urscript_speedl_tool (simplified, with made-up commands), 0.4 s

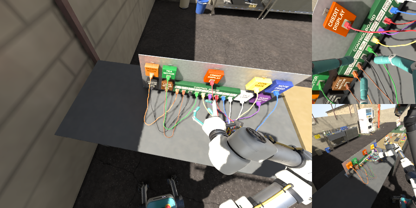R 249 522 257, 15 54 83, -10 84 -53, 45, tips 0 -29 199, 25 14 199, -25 15 199. Base. Camera 743, 0 89 46, 100 0 0

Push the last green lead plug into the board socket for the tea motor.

speedl(in_tool([0.000, -0.003, -0.026, -0.04, 0.01, 0.00]), a=5)
rq_move(190)
set_thumb([0.000, 0.000, 0.000])
set_index([0.000, 0.000, 0.000])
set_middle([0.000, 0.000, 0.000])
set_base([0.000, 0.000, 0.000])
